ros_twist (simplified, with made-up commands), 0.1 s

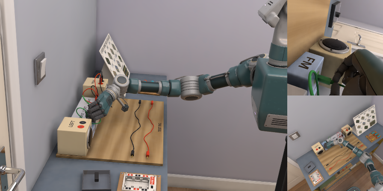R 748 -32 91, 81 38 -45, -40 92 4, 0, tips 16 36 105, 20 50 107, 7 44 72, -10 40 64, -21 39 57. Base. Camera 378 1306 776, 10 -92 -38, -99 -13 6

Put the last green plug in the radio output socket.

twist: {linear: {x: -0.012, y: -0.002, z: -0.039}, angular: {x: 0.00, y: 0.00, z: 0.00}}
gripper: {position: 0.000}
thumb: {thumb_x: 0.000, thumb_y: 0.000, thumb_z: 0.000}
index: {index_x: 0.000, index_y: 0.000, index_z: 0.000}
middle: {middle_x: 0.000, middle_y: 0.001, middle_z: -0.012}
ring: {ring_x: 0.001, ring_y: -0.003, ring_z: -0.010}
little: {little_x: 0.005, little_y: -0.010, little_z: -0.012}
cmd_vel: {linear: {x: 0.000, y: 0.000}, angular: {z: 0.00}}
